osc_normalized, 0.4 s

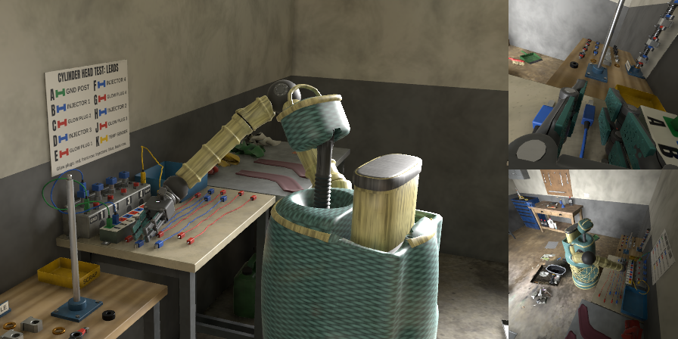R 606 107 842, -19 92 -34, 98 20 0, 29. Base. Camera -654 1433 1561, 52 -81 -27, -84 -55 2

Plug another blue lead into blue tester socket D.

[0.001, 0.004, -0.046, 0.000, 0.000, 0.000, 0.48, 0.000, 0.000, 0.000]
